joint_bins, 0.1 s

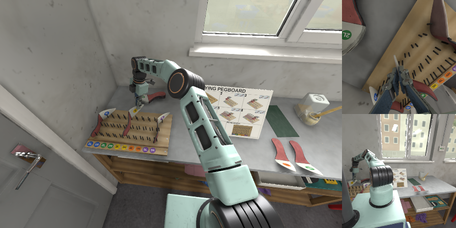R joints -19 72 37 44 -25 69 -98, 588 411 131, -9 19 -98, -67 -74 -8, 3. Torso joints 403. Base. Head 6 49. Camera -2 143 757, 66 7 -75, 10 -99 0

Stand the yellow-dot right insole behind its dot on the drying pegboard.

128 130 128 127 128 127 128 0 128 128 128 128 128 128
